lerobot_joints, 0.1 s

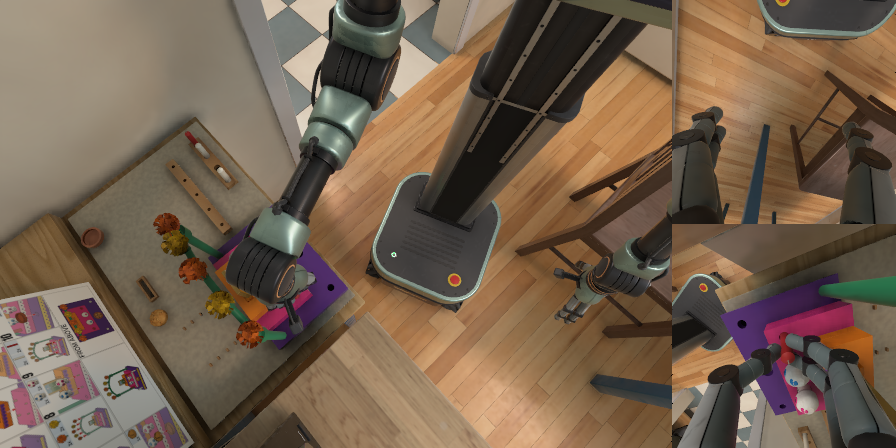R joints 5 4 85 3 -90 39, 448 -265 901, 1 -1 -100, 77 -64 1, 3, tips 0 -10 145, 12 10 146, -12 9 147. L joints -7 6 28 -2 -24 2, 144 334 624, -4 12 -99, -100 1 4, 126, tips 0 75 145, 12 -74 147, -12 -74 147. Torso joints 930. Base. Camera 471 -112 1592, -25 -18 -95, -41 91 -7
{"right_j1.pos": 5.4, "right_j2.pos": 3.8, "right_j3.pos": 84.9, "right_j4.pos": 3.1, "right_j5.pos": -89.9, "right_j6.pos": 39.5, "right_grip.pos": 2, "right_thumb_x.pos": 0.0, "right_thumb_y.pos": -10.5, "right_thumb_z.pos": 145.2, "right_index_x.pos": 11.5, "right_index_y.pos": 9.9, "right_index_z.pos": 146.2, "right_middle_x.pos": -11.5, "right_middle_y.pos": 9.4, "right_middle_z.pos": 146.7, "left_j1.pos": -6.6, "left_j2.pos": 6.3, "left_j3.pos": 28.1, "left_j4.pos": -2.0, "left_j5.pos": -23.5, "left_j6.pos": 1.8, "left_grip.pos": 100, "left_thumb_x.pos": 0.0, "left_thumb_y.pos": 75.1, "left_thumb_z.pos": 145.5, "left_index_x.pos": 11.5, "left_index_y.pos": -74.1, "left_index_z.pos": 146.5, "left_middle_x.pos": -11.5, "left_middle_y.pos": -74.1, "left_middle_z.pos": 146.5, "t1.pos": 930.2, "forward.pos": 0.0, "left.pos": 0.0, "turn_left.pos": 0.0}

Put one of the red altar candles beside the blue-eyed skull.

{"right_j1.pos": 5.3, "right_j2.pos": 3.7, "right_j3.pos": 84.9, "right_j4.pos": 3.1, "right_j5.pos": -89.8, "right_j6.pos": 39.5, "right_grip.pos": 0, "right_thumb_x.pos": 0.0, "right_thumb_y.pos": -9.5, "right_thumb_z.pos": 144.7, "right_index_x.pos": 11.5, "right_index_y.pos": 8.4, "right_index_z.pos": 146.2, "right_middle_x.pos": -11.5, "right_middle_y.pos": 7.4, "right_middle_z.pos": 146.2, "left_j1.pos": -6.6, "left_j2.pos": 6.3, "left_j3.pos": 28.1, "left_j4.pos": -2.0, "left_j5.pos": -23.5, "left_j6.pos": 1.8, "left_grip.pos": 100, "left_thumb_x.pos": 0.0, "left_thumb_y.pos": 75.2, "left_thumb_z.pos": 145.4, "left_index_x.pos": 11.5, "left_index_y.pos": -74.1, "left_index_z.pos": 146.5, "left_middle_x.pos": -11.5, "left_middle_y.pos": -74.1, "left_middle_z.pos": 146.5, "t1.pos": 930.2, "forward.pos": 0.0, "left.pos": -0.1, "turn_left.pos": 0.0}
